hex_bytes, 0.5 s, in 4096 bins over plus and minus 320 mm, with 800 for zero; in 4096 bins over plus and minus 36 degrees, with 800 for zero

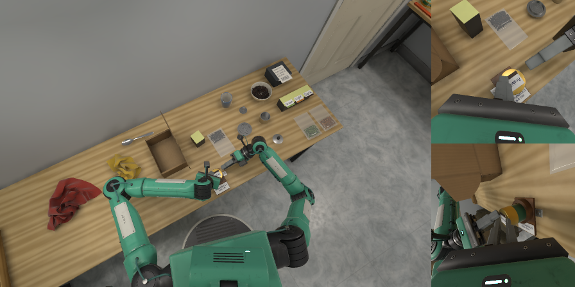R 41 1106 288, -78 49 -39, 44 87 21, 12. L -25 1119 255, 15 84 51, 96 0 -28, 0. Base. Camera 1221, 0 94 35, 100 0 0

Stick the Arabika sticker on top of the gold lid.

7FE7806D1800800800E348118A883F800800800FFF800800800
